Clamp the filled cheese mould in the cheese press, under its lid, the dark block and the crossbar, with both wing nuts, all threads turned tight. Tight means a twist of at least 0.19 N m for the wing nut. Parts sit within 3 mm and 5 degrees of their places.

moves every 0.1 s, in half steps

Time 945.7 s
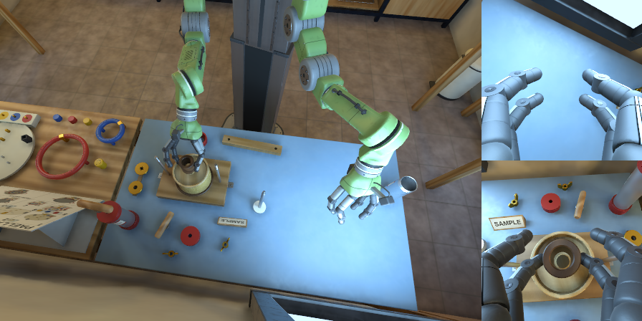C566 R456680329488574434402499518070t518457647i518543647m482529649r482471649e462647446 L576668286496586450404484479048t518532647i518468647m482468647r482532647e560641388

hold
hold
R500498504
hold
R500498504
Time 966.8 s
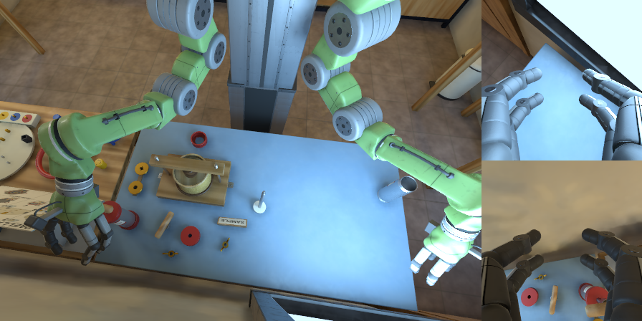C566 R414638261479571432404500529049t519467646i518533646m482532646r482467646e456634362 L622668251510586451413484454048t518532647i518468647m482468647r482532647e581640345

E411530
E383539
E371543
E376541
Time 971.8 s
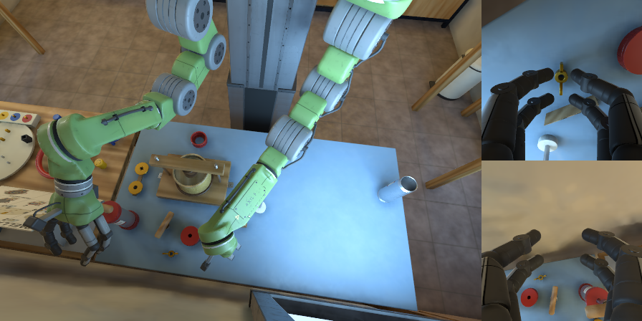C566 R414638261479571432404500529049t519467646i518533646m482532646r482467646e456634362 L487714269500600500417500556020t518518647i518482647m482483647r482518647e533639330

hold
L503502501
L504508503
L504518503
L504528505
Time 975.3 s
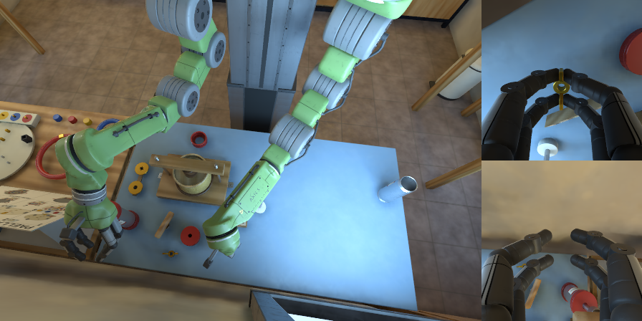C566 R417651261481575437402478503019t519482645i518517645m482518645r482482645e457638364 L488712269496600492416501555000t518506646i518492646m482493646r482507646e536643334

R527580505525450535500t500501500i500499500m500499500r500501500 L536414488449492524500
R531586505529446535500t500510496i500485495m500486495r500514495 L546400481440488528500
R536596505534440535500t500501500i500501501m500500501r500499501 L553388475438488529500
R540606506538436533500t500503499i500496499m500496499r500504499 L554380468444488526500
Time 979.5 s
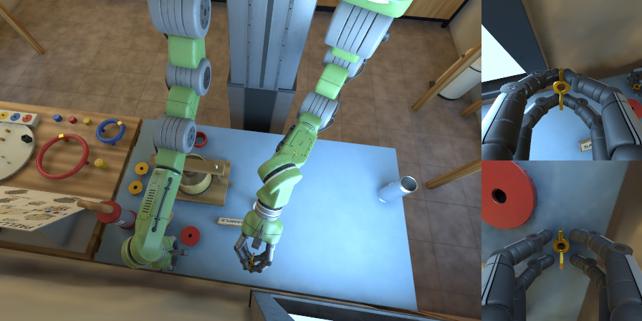C566 R440723262500600500500500400019t519482647i518518647m482518646r482482646e457644336 L508666255477570433407505537000t518506646i518492646m482493646r482507646e558650360

hold
hold
Rt500505500i500495500m500496500r500504500
hold
Rt500505500i500495500m500496500
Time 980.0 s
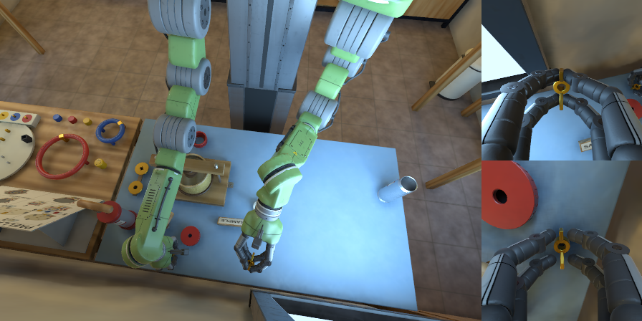C566 R440723262500600500500500400011t519486647i518514647m482515646r482485646e457644336 L508666255477570433407505537000t518506646i518492646m482493646r482507646e558650360

Rt500505500i500494500m500496500r500504500
Rt500505500i500495500m500496500r500504500
Rt500505500i500494500m500496501
Rt500505500i500494500m500496501r500504501
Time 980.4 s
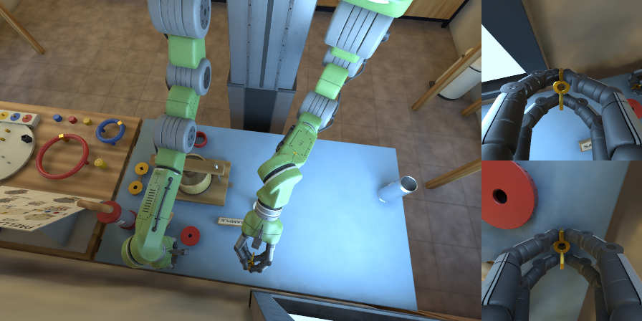C566 R440723262500600500500500400002t519491647i518510647m482511647r482489646e457644336 L508666255477570433407505537000t518506646i518492646m482493646r482507646e558650360

Rt500500499i500499499m500495500r500504500
Rt500499499m500494499r500505500
Rt500503499i500496498m500497499r500502499
R501500502t500515494i500480491m500483491r500516492
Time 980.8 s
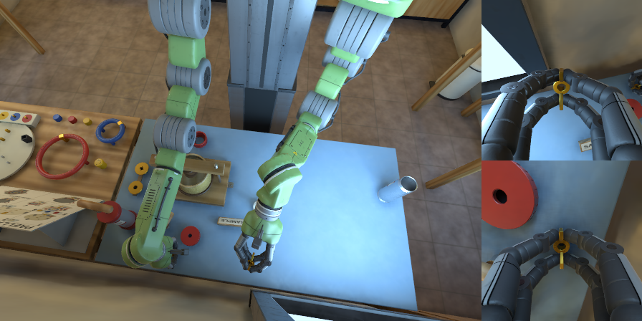C566 R440723262500600500500500400002t519491647i518509647m482509647r482491647e457644336 L508666255477570433407505537000t518506646i518492646m482493646r482507646e558650360

Rt500525487i500467481m500469481r500531481
Rt500530481i500458470m500460471r500540471
Rm500461472
R501496502m500462472r500538472 L503496501
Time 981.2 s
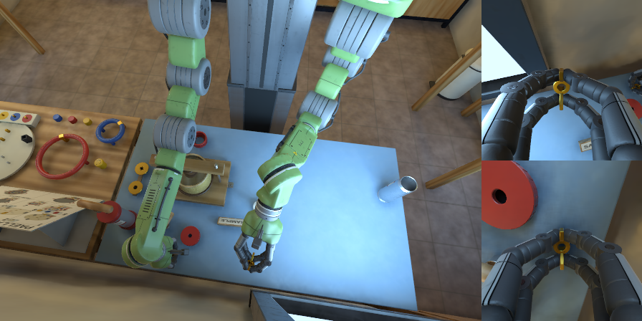C566 R440723262500600500500500400000t519493646i518507646m482507646r482493646e457644336 L508666255477570433407505537000t518506646i518492646m482493646r482507646e558650360

R502490504r500538473 L507486501500498500500
R502480504 L513472499
R501464502 L521456497500496500500
R504446500496500500500 L527446496500496500500
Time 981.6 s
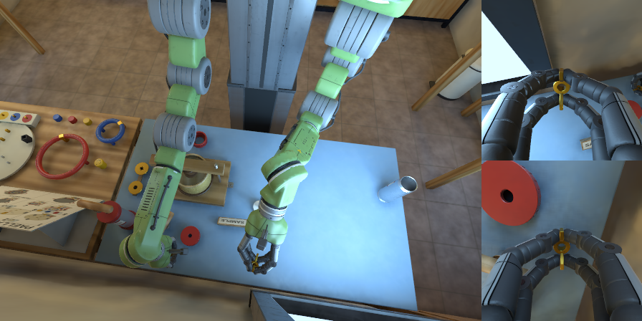C566 R440720263500600500500500400000t519493646i518507646m482507646r482493646e457643337 L510661254478571433407505535000t518506646i518492646m482493646r482507646e558648359

R514420498481498502500 L525450497501496502500
R528400498467496504500 L519462498501496502500
R536386496459492506500 L512478501
R541384494459490506500
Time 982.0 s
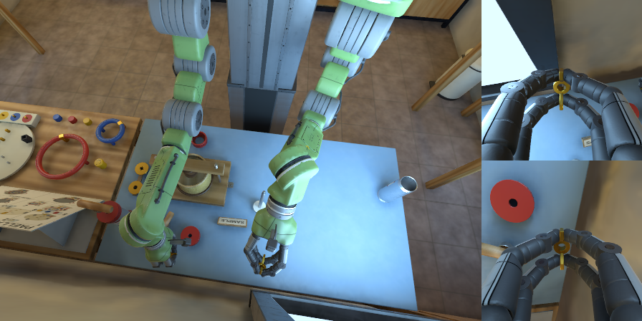C566 R446698261498597476504476403000t519493646i518507646m482507646r482493646e461644350 L514653254479571432406504533000t518506646i518492646m482493646r482507646e557645357

R542384491463490506500
R541386489469492505500
R541388489476492505500
R542388491480492505500
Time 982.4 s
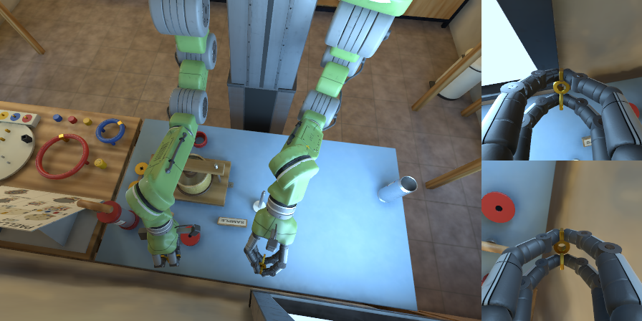C566 R453677258496591458510459410000t519493646i518507646m482507646r482493646e464642358 L514653253479571432406504533000t518506646i518492646m482493646r482507646e557645357

R542386496485490505500e512476497
R542388500490490502500e510474484
R538396502495492503500e510474473
R534410502497494504500e508474470
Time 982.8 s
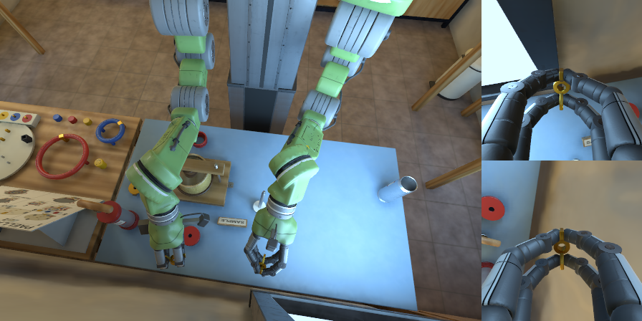C566 R462653257496587450518451414000t519493646i518507646m482507646r482493646e466637356 L514653254479571432406504533000t518506646i518492646m482493646r482507646e557645357

R525436502499494503500e506480475
R516458501e503486483
R508480503
hold
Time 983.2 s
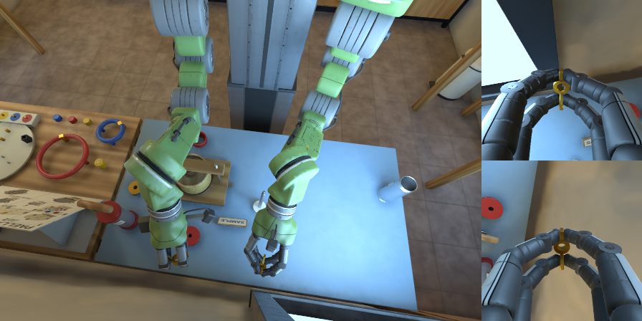C566 R465645257497586450520451415000t519493646i518507646m482507646r482493646e468634353 L514653253479571432406504533000t518506646i518492646m482493646r482507646e557645357

hold
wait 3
L499498503
hold
hold
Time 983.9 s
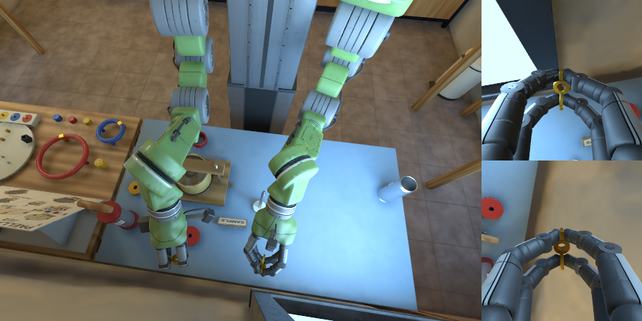C566 R465645257497587450520452415000t519493646i518507646m482507646r482493646e468634353 L514653253479571432406504533000t518506646i518492646m482493646r482507646e557645357

hold
B497500500
B488500500
B474499500
B460498500
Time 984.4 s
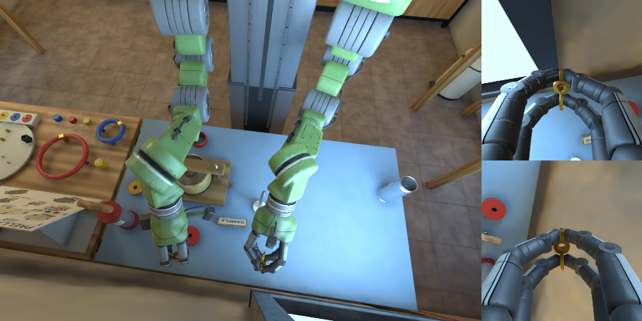C566 R465646260497587451520452414000t519493646i518507646m482507646r482493646e468634358 L514654256479571433406504533000t518506646i518492646m482493646r482507646e558645362

B448497501
Rt500529481i500460471 Lt500475485m500539471 B439497501
B434497500
B434498500
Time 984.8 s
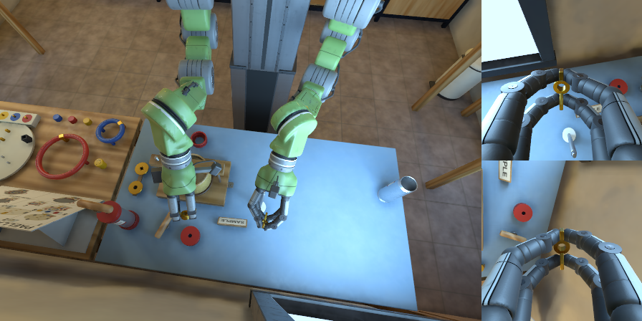C566 R467645282497586450520451415000t519493646i518507646m482507646r482493646e470634381 L516653279480571432406504533000t518506646i518492646m482493646r482507646e560645385

B437498500
B443497501
B452497500
R498500496 B463498500
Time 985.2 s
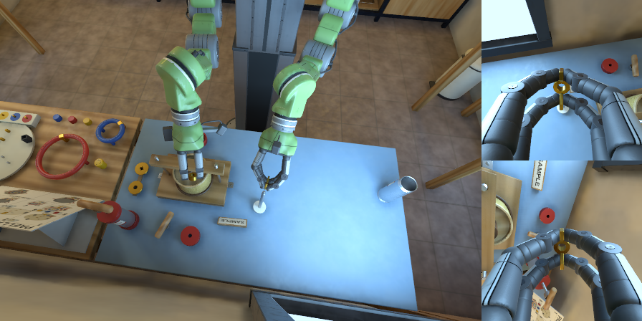C566 R470645310497586450520451415000t519493646i518508646m482507646r482493646e472634404 L519653306480570432406504533000t518506646i518492646m482493646r482507646e562645408

B477499500
B490498501
B500490500
L499506489 B503477500
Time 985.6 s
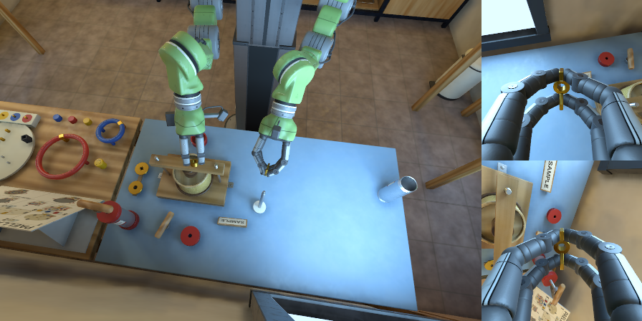C566 R470645316497586450520451415000t519493646i518508646m482507646r482493646e472634410 L519652313479570432406504533000t518506646i518492646m482493646r482507646e561645415

B504463500
B503457501
B503459500
B501470500
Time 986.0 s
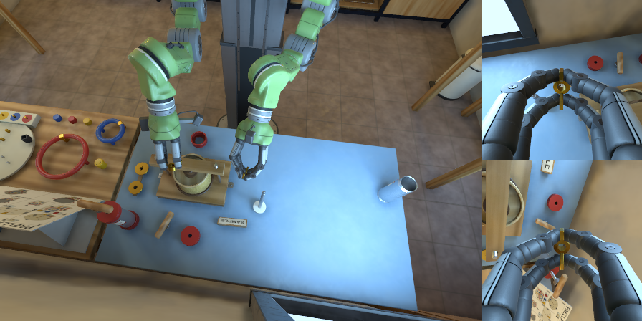C566 R452646315497587450520452415000t519493646i518508646m482507646r482493646e456634411 L501653312480571432406504533000t518506646i518492646m482493646r482507646e546645415

B500485500
hold
hold
hold
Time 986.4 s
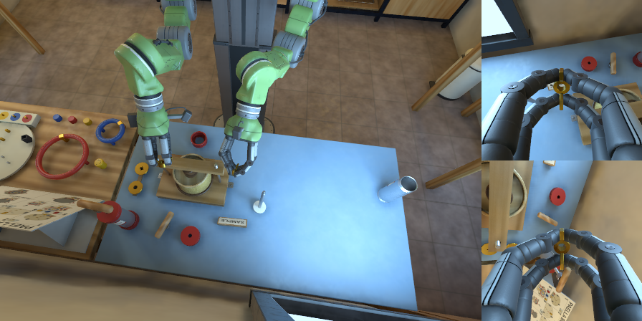C566 R450645316497587450520452415000t519493646i518508646m482507646r482493646e453634411 L499653313480571432405504532000t518506646i518492646m482493646r482507646e542645416

hold
hold
hold
hold
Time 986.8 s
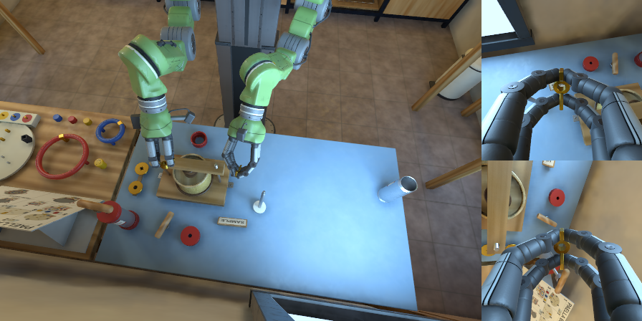C566 R450645316497587450520452415000t519493646i518508646m482507646r482493646e452634411 L499653312480571432405504532000t518506646i518492646m482493646r482507646e542645416

hold
hold
hold
R502500504500494504500
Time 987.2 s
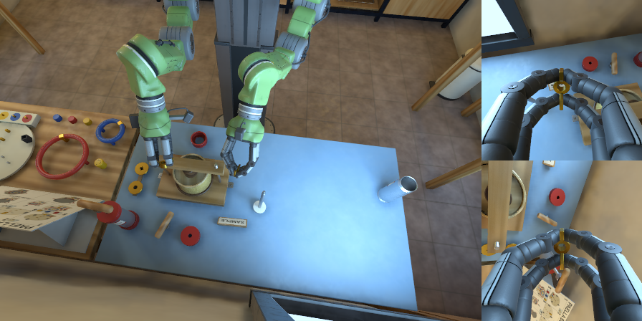C566 R450645316497587450520452415000t519493646i518508646m482507646r482493646e452634411 L499653312480571432405504532000t518506646i518492646m482493646r482507646e542645416

R494502507500484509500 L497498503
R488508512501468517500 L489502509502506495500
R485512516502454528500 L480510518506512489500
R483516516503442534500 L468522530515522480500
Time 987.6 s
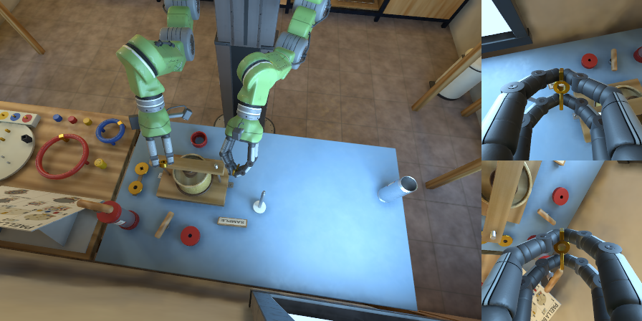C566 R448647318497586450543456421000t519493646i518508646m482507646r482493646e452636413 L497654314480573434407507536000t518506646i518492646m482493646r482507646e542645415

R484518518504434538500 L459532536527532472500
R484518518506430541500 L454536539541538465500
R484520518508428541500 L453536537551538463500e446446426
R482520517510428540500 L455534532559534466500
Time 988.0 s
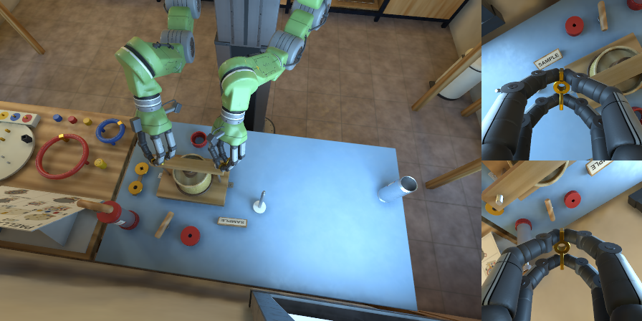C566 R445651321497587452584476451000t519493646i518508646m482507646r482493646e451640414 L488662322485591460421513560000t518506646i518492646m482493646r482507646e535637406

R480520518511430539500 L461532525561530470500
R482520519514428535500 L473530519553524476500
R485520520516428535500i500460472r500538472 L485530516538516482500
R486520522517426532500 L496526511521508493500
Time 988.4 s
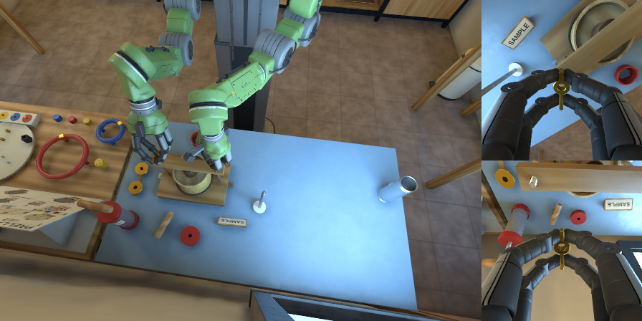C566 R441656324497591458600502499000t519493646i518508646m482507646r482493646e450642414 L482669326499600497434502576000t518506646i518492646m482493646r482507646e524624392

R486520522520426528500 L502520508
R486520522523426527500e491496480 L504510505500500500500
R485520520524426524500e492492477 L503504503
R484522518524426520500 L501500502500500500500
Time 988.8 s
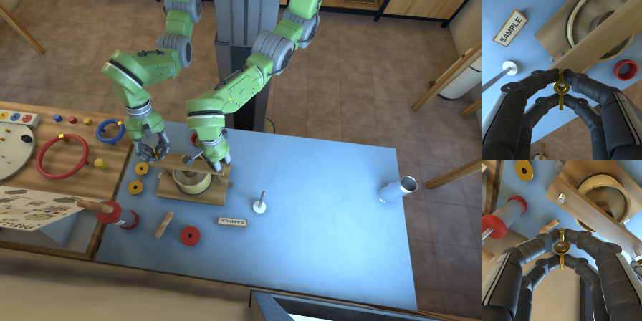C566 R438660329498596471585517550000t519494646i518508646m482507646r482493646e448642411 L482672327500600500435500576000t518506646i518492646m482493646r482507646e524624391

R483522516527426516500
R482524517530424513500
R484522518530426508500 L503498501
R488526517526440503500
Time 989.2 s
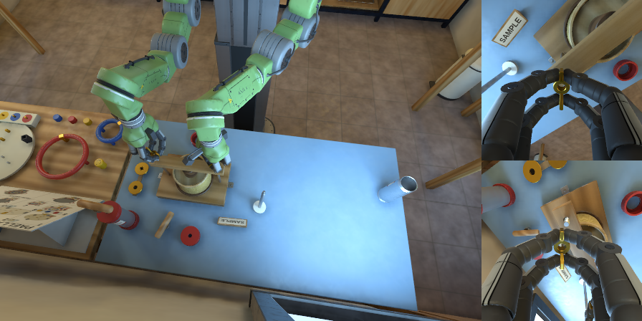C566 R434666332500600491546508589000t519494646i518508646m482507646r482493646e446637407 L482672327500600500435500576000t518506646i518492646m482493646r482507646e524624391

R492528512519456502500
R497524508510474502500
R501520506
hold
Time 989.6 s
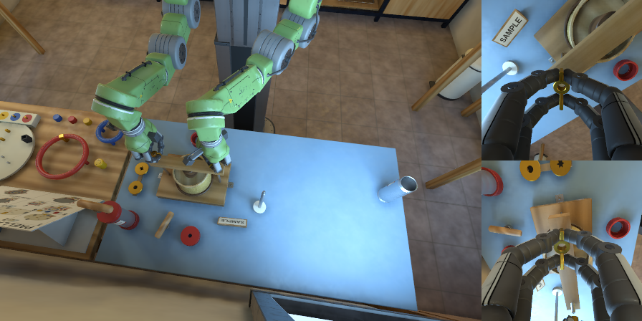C566 R433671334500600500525500597000t519494646i518508646m482507646r482493646e446636405 L482672327500600500435500576000t518506646i518492646m482493646r482507646e524624391

Re502462508
R501498502
hold
hold
R501500502 L501500502
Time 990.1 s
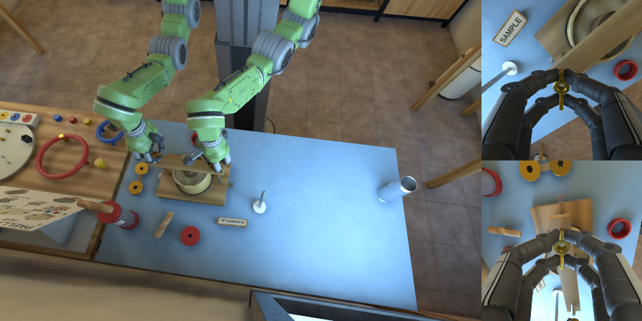C566 R433672334500600500526500597000t519494646i518508646m482507646r482493646e445637405 L482672327500600500435500576000t518506646i518492646m482493646r482507646e524624391

R499500503 L499502503
R499504503 L497504503
R498506501e497496499 L497504503e497504497
R499508503 L499506503
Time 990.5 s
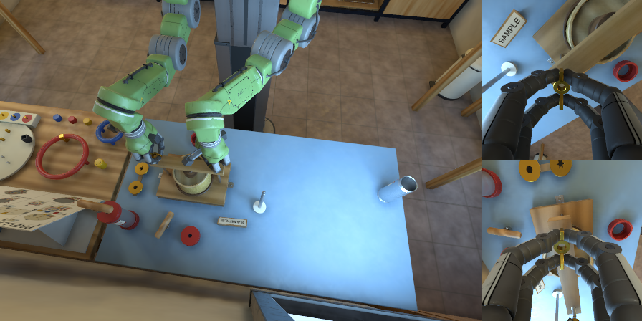C566 R432673334500600500526500597000t519494646i518508646m482507646r482493646e445637405 L481673327500600500435500576000t518506646i518492646m482493646r482507646e523625391

R499506503 L501508502
R502510504 L502510504
R501508502 L502508504
R503510503 L503508501m500539470r500462472
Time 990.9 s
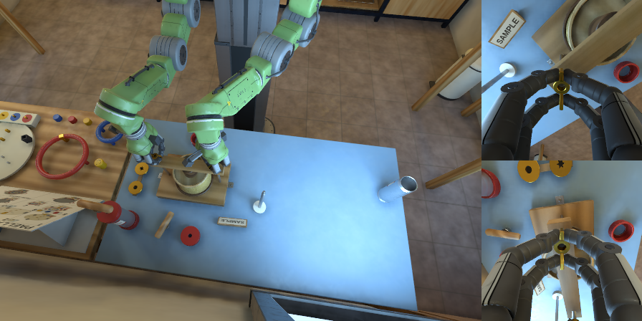C566 R432675334500600500526500597000t519494646i518508646m482507646r482493646e445638406 L481675327500600500435500576000t518506646i518492646m482493646r482507646e523626391

R503508501 L503508501
R503508503 L503508501
R501508502 L503510503
R501508502 L503508501
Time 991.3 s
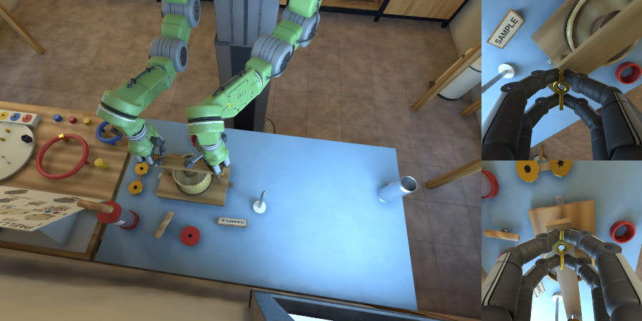C566 R432677334500600500526500597000t519494646i518508646m482507646r482493646e445640406 L481677327500600500435500576000t518507646i518492646m482493646r482507646e523627391

L501504502
R502502504
hold
hold
R501502502501524497500 L503500501500524500500
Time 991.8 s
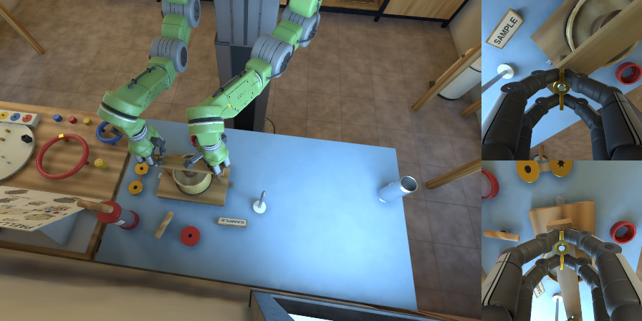C566 R432678334499600500526500597000t519494646i518508646m482507646r482493646e445640406 L481678327500600500435500576000t518507646i518492646m482493646r482507646e523627391

R501502502499568498500 L501502502500568500500
R501502502499602498500i500461473 L501502502500602500500
R501502502500616500500 L501504502500616500500
R501502502500618500500 L501504502500618500500
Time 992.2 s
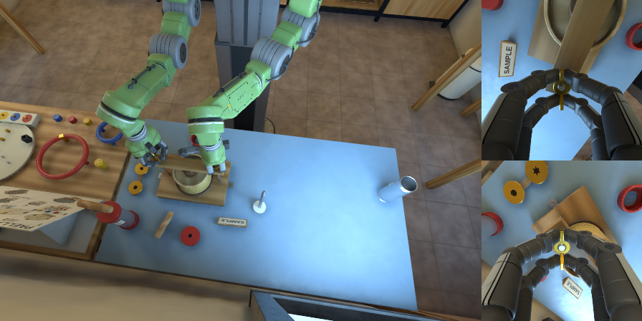C566 R432678334500600500576500565000t519494646i518508646m482507646r482493646e445637407 L481678327500600500490500600000t518507646i518492646m482493646r482507646e523630391

R501500502500618500500 L501504502500618500500
R502500504499618498500 L499504503500616500500
R502502504497618499500 L499502503500616500500
R502500504498616501500 L500502504502616499500
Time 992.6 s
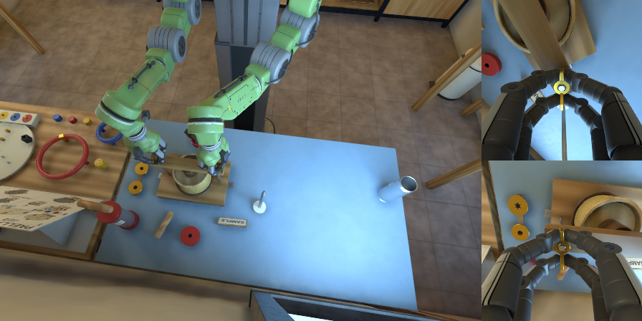C566 R432678334500600500599500488000t519494646i518508646m482507646r482493646e446632408 L481678327500600500566500575000t518507646i518492646m482493646r482507646e523633390

R502500504500616500500 L500502504502618499500
R502500504500616500500 L500502504500618500500
R502500504498616501500 L501502506500618500500
R502500504498616501500 L501502506500616500500
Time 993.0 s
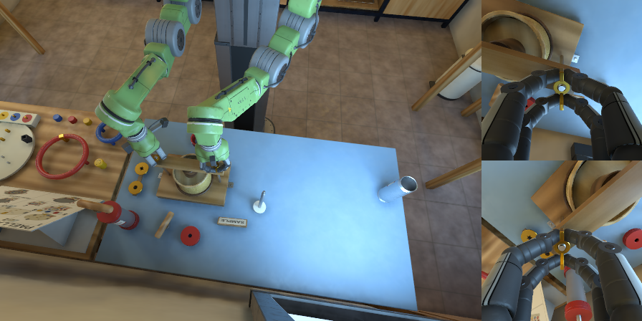C566 R431678334500600500560500420000t519494646i518508646m482507646r482493646e446627409 L481678327500600500600500502000t518507646i518492646m482493646r482507646e522636390

R502500504498616501500 L501502506500616500500
R502500504500618500500 L503504505500618500500
R502500504500618500500 L503504505500618500500
R502500504501616502500 L503502505499618498500
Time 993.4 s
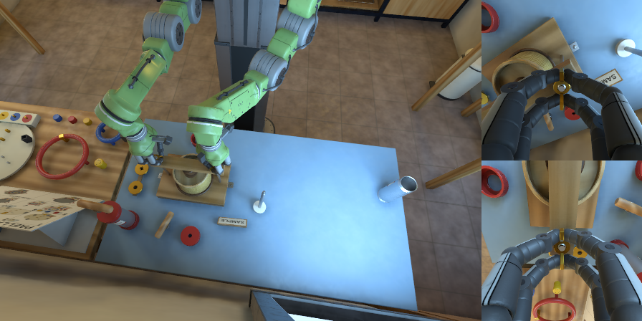C566 R431678334500600500482500402000t519494646i518508646m482507646r482493646e446623410 L481678327500600500570500429000t518507646i518492646m482493646r482507646e522640389

R502500504501616502500 L503502505499618498500
R503500503501616502500 L504504505500618500500i500538473r500461471
R502500504500616500500 L504504505500616500500
R502500504500616500500 L504502505500616500500
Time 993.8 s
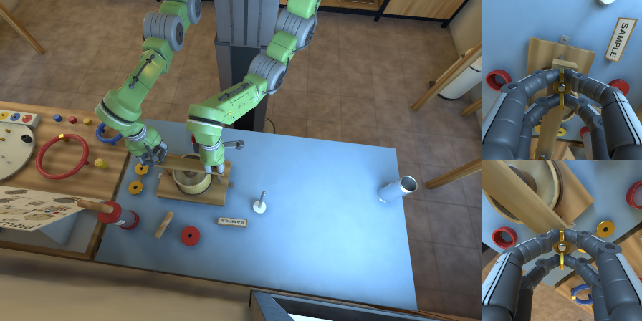C566 R432678334500600500416500446000t519494646i518508646m482507646r482493646e446623410 L481678327500600499495499400000t518507646i518492646m482493646r482507646e521643388

R503500503501618502500 L504502505500618500500
R503500503501592502500 L504502505500594500500
R502500504500548500500 L506502504500548500500
L504502505500514500500
